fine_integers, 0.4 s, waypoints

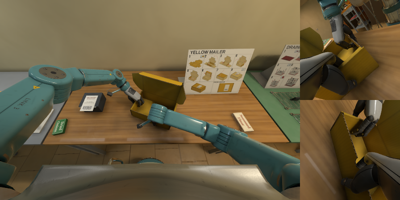R 362 -31 19, -24 -16 -96, 96 14 -26, 0, tips 22 41 123, 17 51 123, 4 45 122. L 489 87 29, -3 -7 -100, 38 92 -8, 5, tips 16 -40 122, 21 -60 124, 4 -61 124. Base. Head 0 55. Camera 126 0 593, 58 0 -82, 0 -100 0
36196,-3069,1941,-19660,-23053,4242,0,2161,4053,12319,1728,5140,12329,410,4500,12150,48861,8688,2855,-6049,-30643,1210,497,1572,-4034,12246,2084,-5987,12444,408,-6076,12395,0,0,0,-12,9560

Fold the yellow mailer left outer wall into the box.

35893,-3188,1211,-19595,-23002,4407,28,1916,6748,10958,1979,3615,11622,458,4192,11977,48757,8508,2349,-6076,-30224,3255,0,1574,-4521,12083,2114,-5903,12358,413,-5938,12372,-8,-5,-2,-16,9560
